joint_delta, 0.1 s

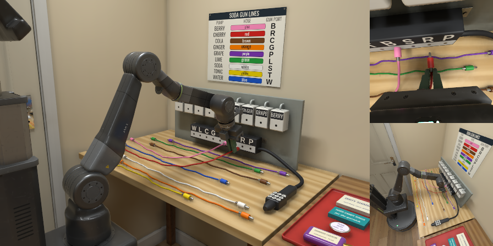R joints 7 37 70 4 52 -10, 680 -135 73, 37 0 -93, 1 -100 0, 7. Torso joints 264. Base. Camera -368 -861 501, 70 68 -24, 70 -72 1

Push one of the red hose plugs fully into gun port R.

R499518467501517496493 B500500500
